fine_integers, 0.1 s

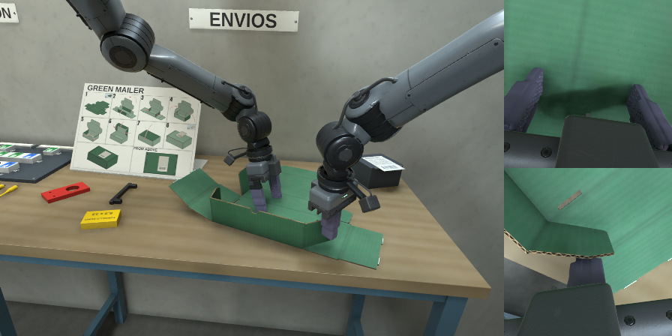R 284 -247 53, 18 0 -98, 89 -42 16, 0. L 408 -61 18, -1 -25 -97, -100 2 0, 94. Base. Camera -318 -326 435, 84 37 -38, 42 -91 3
28381,-24663,5271,25607,16290,2237,0,40815,-6068,1775,20588,-21071,2652,9352,0,0,0

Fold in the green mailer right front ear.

30683,-23063,5371,26911,14247,2333,35,40794,-5969,899,20629,-21007,2727,9353,5,-4,-1
